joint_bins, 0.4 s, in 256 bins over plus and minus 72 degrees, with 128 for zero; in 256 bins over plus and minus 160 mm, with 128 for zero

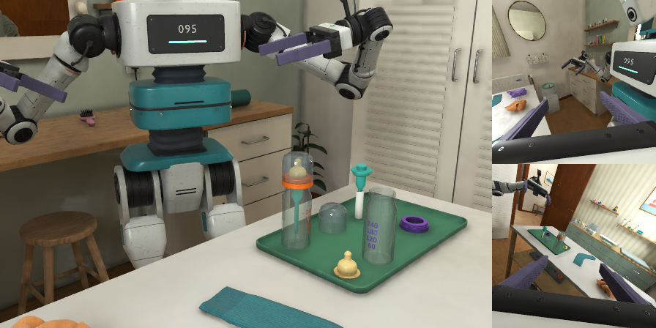R joints -17 36 63 122 -66 89 -59, 349 -368 1106, 67 69 -27, 74 -60 31, 128. L joints 40 51 -16 106 -47 83 -47, 388 131 1163, -14 -96 -24, -99 12 7, 128. Torso joints 374. Base. Camera 1428 -344 1248, -89 35 -29, 37 93 -1

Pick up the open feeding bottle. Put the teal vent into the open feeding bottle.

128 128 129 128 128 128 128 255 128 128 128 129 128 128 128 255 128 214 133 138
